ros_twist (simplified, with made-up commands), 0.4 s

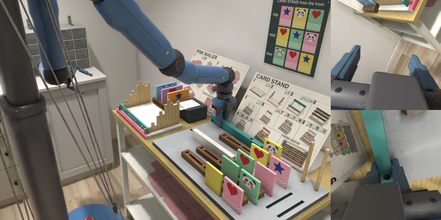R 622 -251 44, 0 0 -100, -97 23 0, 26. L 300 412 130, 71 -49 -50, -63 -14 -77, 94. Base. Camera -318 -932 666, 59 67 -44, 75 -66 -1

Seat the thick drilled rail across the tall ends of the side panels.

right_twist: {linear: {x: 0.000, y: 0.000, z: 0.008}, angular: {x: 0.00, y: 0.00, z: 0.00}}
right_gripper: {position: 0.015}
left_twist: {linear: {x: 0.000, y: 0.000, z: 0.000}, angular: {x: 0.00, y: 0.00, z: 0.00}}
left_gripper: {position: 0.094}
cmd_vel: {linear: {x: 0.000, y: 0.000}, angular: {z: 0.000}}
